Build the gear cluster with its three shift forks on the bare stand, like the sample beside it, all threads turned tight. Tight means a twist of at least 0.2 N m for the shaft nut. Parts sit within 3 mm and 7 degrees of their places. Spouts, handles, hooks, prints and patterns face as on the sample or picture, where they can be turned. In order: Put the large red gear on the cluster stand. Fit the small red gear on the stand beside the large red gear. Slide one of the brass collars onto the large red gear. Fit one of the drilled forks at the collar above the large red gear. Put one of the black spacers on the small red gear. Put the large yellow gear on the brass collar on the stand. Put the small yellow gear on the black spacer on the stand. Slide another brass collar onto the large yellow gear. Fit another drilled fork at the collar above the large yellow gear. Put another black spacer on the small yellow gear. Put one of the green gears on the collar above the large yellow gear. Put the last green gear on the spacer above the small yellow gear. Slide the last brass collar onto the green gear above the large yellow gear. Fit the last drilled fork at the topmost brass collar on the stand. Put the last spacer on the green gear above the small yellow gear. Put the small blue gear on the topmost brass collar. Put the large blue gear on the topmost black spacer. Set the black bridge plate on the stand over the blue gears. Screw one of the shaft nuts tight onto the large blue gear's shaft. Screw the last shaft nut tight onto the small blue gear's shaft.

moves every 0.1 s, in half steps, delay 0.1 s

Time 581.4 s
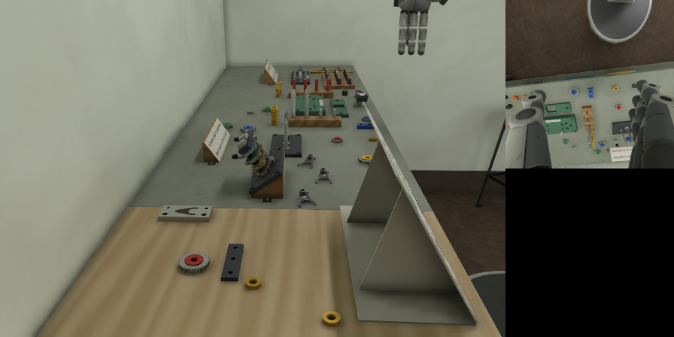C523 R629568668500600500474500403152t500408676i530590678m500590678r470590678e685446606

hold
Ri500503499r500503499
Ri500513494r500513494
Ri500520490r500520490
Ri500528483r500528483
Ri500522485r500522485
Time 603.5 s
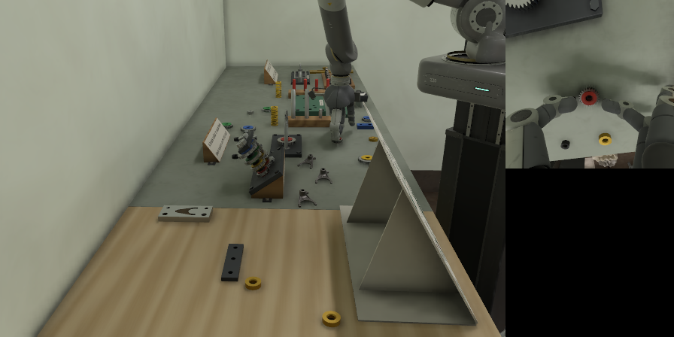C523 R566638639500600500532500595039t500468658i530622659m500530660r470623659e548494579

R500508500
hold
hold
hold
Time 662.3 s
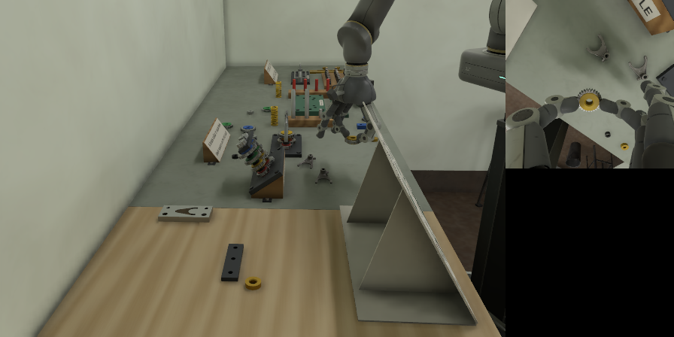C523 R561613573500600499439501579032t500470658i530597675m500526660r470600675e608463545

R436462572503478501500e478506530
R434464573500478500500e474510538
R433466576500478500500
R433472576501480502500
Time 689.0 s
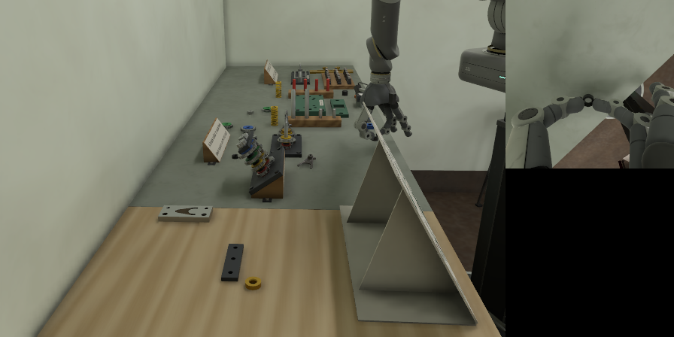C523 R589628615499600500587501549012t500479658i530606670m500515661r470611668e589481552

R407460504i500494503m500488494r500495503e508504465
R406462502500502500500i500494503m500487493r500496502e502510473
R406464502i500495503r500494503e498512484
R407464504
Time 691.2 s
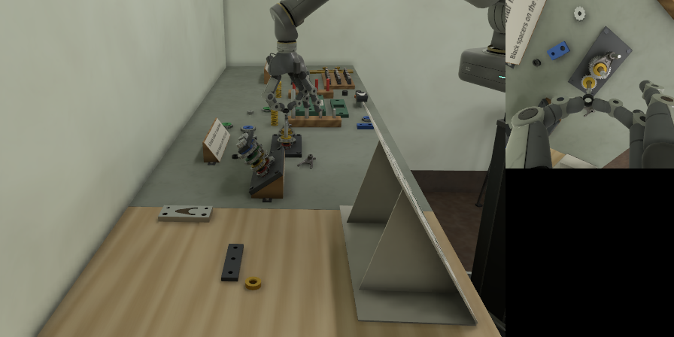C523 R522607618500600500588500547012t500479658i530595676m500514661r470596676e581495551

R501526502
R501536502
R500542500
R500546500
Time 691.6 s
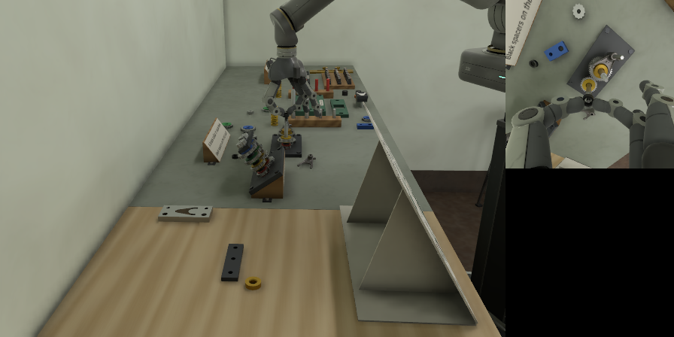C523 R522613618500600500588500547012t500479658i530595676m500514661r470596676e579499552

R500548500
R500548500e489536498
R500544500e490532497
R500532500
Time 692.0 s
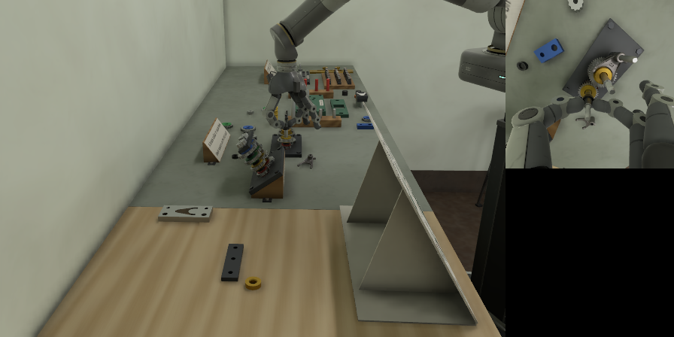C523 R522624618500600500588500547012t500479659i530595676m500514661r470596676e577506552

R500520500
R500508500
hold
hold
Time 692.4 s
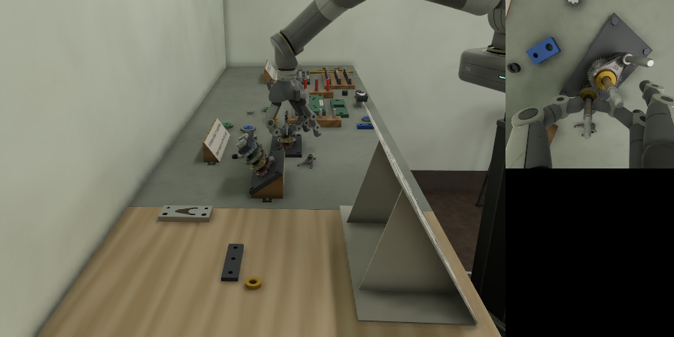C523 R522627618500600500588500547012t500479659i530595676m500514661r470596676e576508552

Rt500504498m500494497
R500496500t500500501m500499500
R500484500t500498500m500502500
R500468500t500497500m500503500
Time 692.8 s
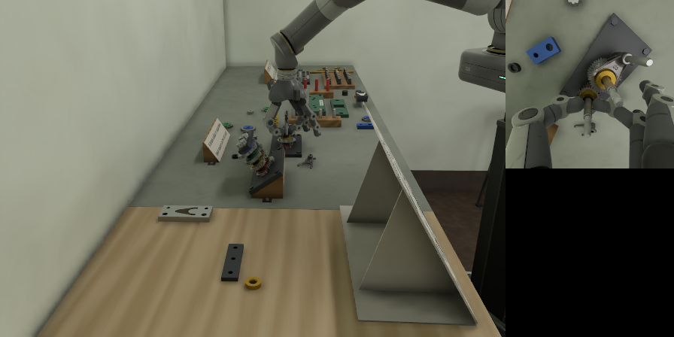C523 R522626618500600500588500547012t500478659i530595676m500514661r470596676e577507552

R500446500t500495499i500502499m500506500r500502499
R502428499t500498500i500515491m500506500r500515492
R511416496t500499499i500520488r500519489
R525416492t500501500i500520487r500521486
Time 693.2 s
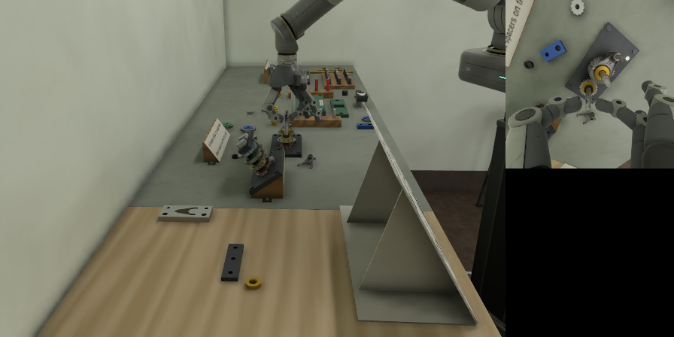C523 R523611618499600500588500547022t500475658i530606670m500520661r470608670e581497550

R552436484i500514490r500514490
R575460477t500501500i500511492r500510492
R584478473r500506495
R585486475i500504496
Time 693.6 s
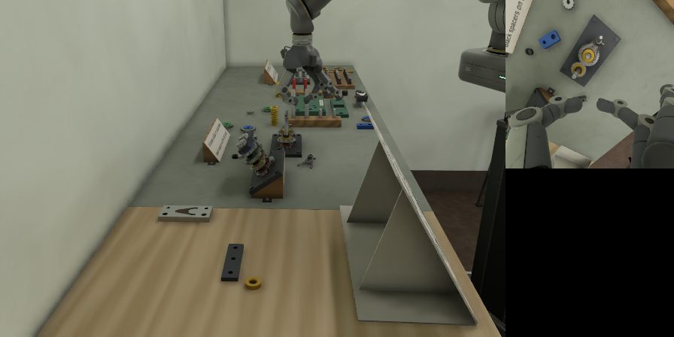C523 R538601613499600500588501547022t500476658i530623658m500521661r470622660e590484544

R573492478r500503497
R560494483i500501499e527478476
R541496488i500503497r500503497e518488480
R523496493i500503497e511492489
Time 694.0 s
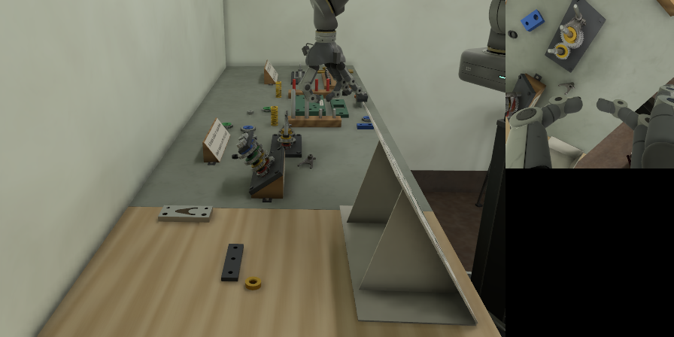C523 R551599609499600500588501547022t500476658i530621660m500521661r470622660e597477539

R509500496i500505496r500504496e503498497
hold
R500500500i500505496
Ri500504497
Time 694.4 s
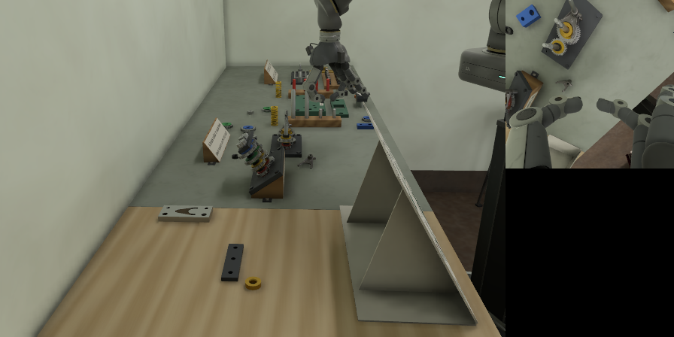C523 R552599609500600500588500547022t500476658i530623659m500521661r470622660e597477539

Ri500502498
B505500492
B513500477
B523499461
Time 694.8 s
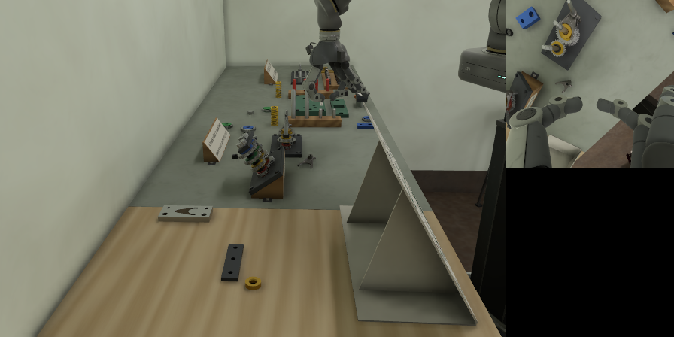C523 R551599612500600500590500544022t500476658i530623659m500521661r470622660e594477540

R497502503499502498500 B530499449
B536498440
B539498433
B541497431
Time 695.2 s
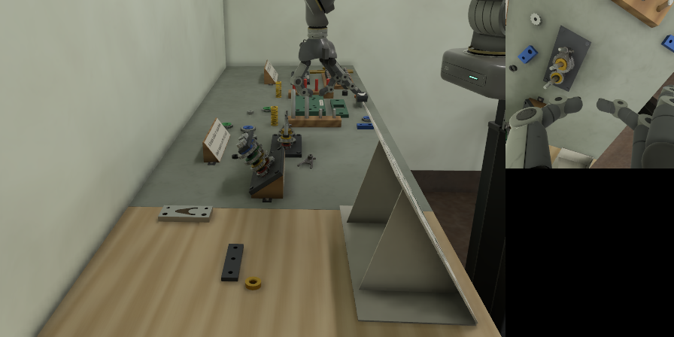C523 R544599632500600500596500527022t500476658i530623659m500521661r470622660e573477553

B540497432
B536498439
B531498449
B524499460
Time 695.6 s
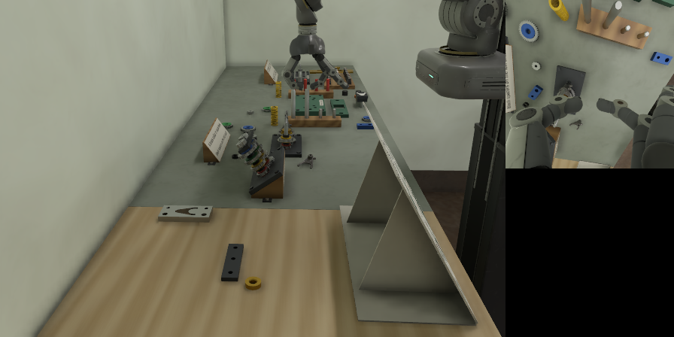C523 R541599653500600499600500508022t500476658i530623659m500521661r470622660e555477571

B515499475
R501500497 B506500490
R500498496
hold
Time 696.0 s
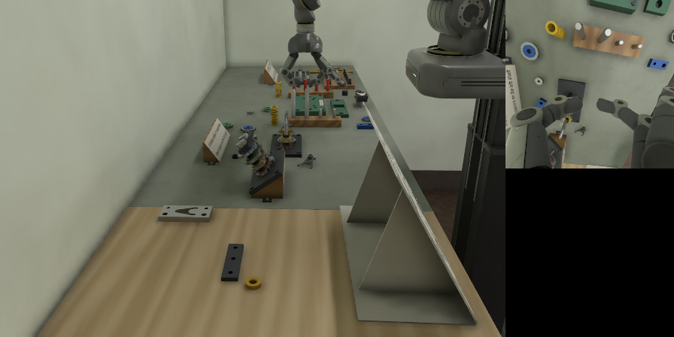C523 R540599658500600499600500503022t500476658i530623659m500521661r470622660e551477576

R500500500
hold
hold
hold
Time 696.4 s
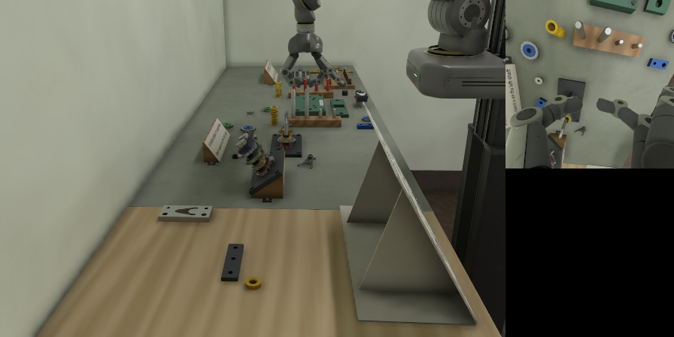C523 R541599658500600500600500503022t500476658i530623659m500521661r470622660e551477575

R487502505500496500500t500492500m500508500
R472504511502492499500t500487501m500513499
R453506518503488501500
R435506526503484501500
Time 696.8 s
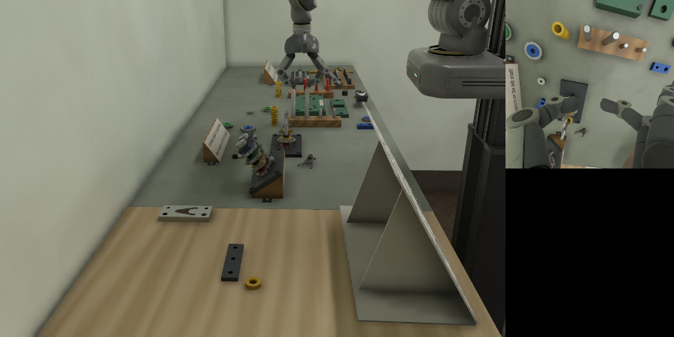C523 R535600660500600501600500509041t500467659i530623659m500532660r470622660e549480577

R419508534504480500500m500503500
R409510538507476502500t500499499
R408512538505474502500
R408516538505476502500
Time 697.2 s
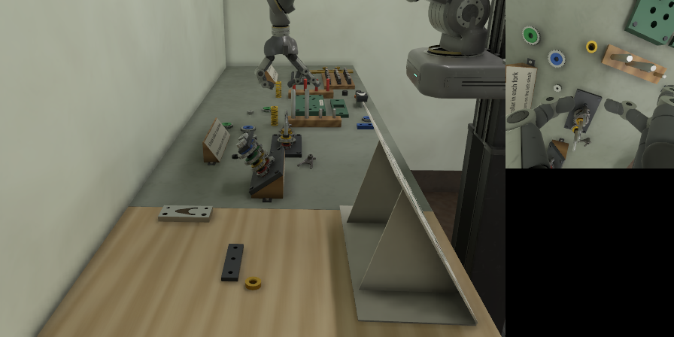C523 R516602668500600504597499526047t500464658i530623659m500534660r470622660e544488583

R408524538506476504500
R409530536506476504500
R412538534506476504500
R417544535504478505500
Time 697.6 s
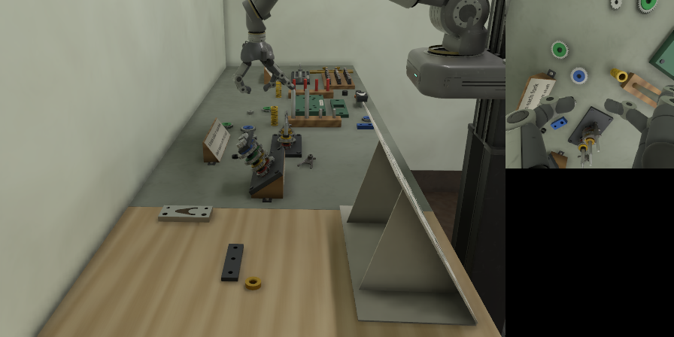C523 R496608676498600507590499543047t500464658i530623659m500534660r470622660e539500592

R421554535504480505500
R424560532505480507500
R430566530505482507500
R439568524504484505500
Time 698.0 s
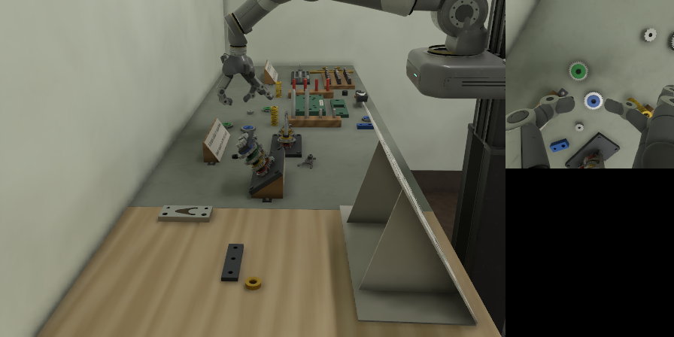C523 R479621683495599509583499556047t500464658i530623659m500534660r470622660e537517603

R456566519504488505500
R473560513502492506500
R487544505
R497528503
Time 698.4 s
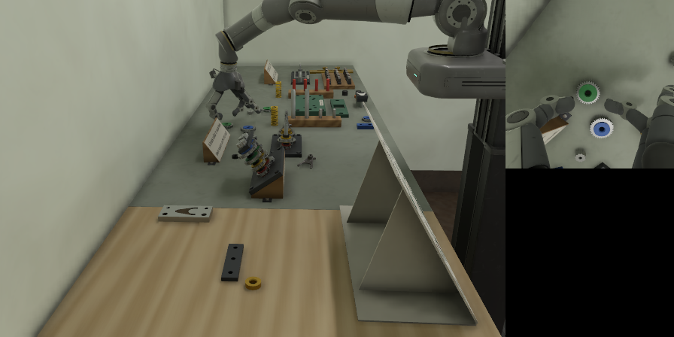C523 R472634686493599509579500562047t500464658i530623659m500534660r470622660e538530610

hold
hold
R500500500
hold
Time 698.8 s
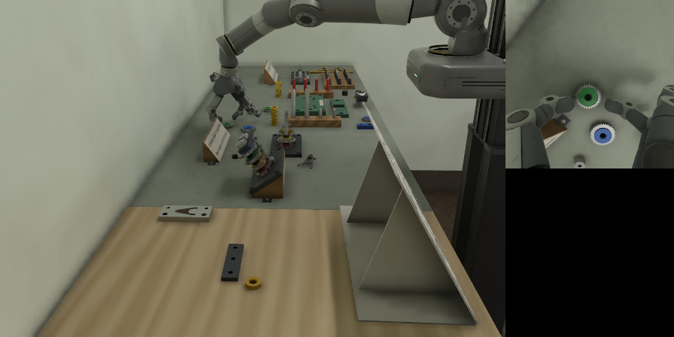C523 R472636686492599510579501562047t500464658i530623659m500534660r470622660e538530611

hold
hold
R497510499
R495518498
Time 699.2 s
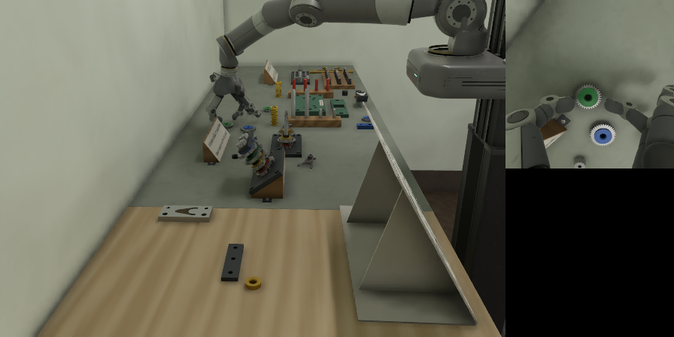C523 R472637686492599510579501562047t500464658i530623659m500534660r470622660e538531611

R497520499
R498512501502500499500
R501506502
hold
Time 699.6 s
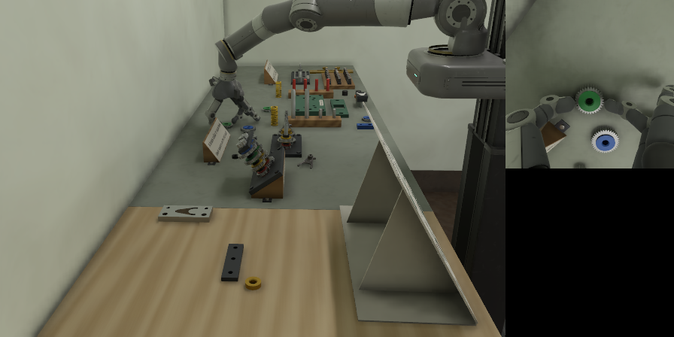C523 R471640686492599510579500562047t500464658i530623659m500534660r470622660e538534611

hold
R500500500
Rt500503500i500502498m500496500r500503497
Rt500504500m500495500
hold
Rt500506500m500495500
